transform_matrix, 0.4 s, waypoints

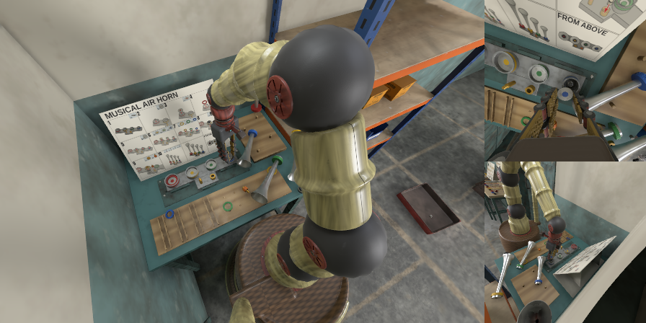R 465 43 85, -13 1 -99, 42 -90 -6, 34. Camera 39 166 774, 47 -20 -86, -39 -92 0
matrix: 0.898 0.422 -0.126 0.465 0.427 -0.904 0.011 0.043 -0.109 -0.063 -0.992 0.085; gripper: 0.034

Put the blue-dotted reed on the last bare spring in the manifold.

matrix: 0.936 0.327 -0.127 0.480 0.331 -0.944 0.008 0.036 -0.117 -0.050 -0.992 0.073; gripper: 0.031
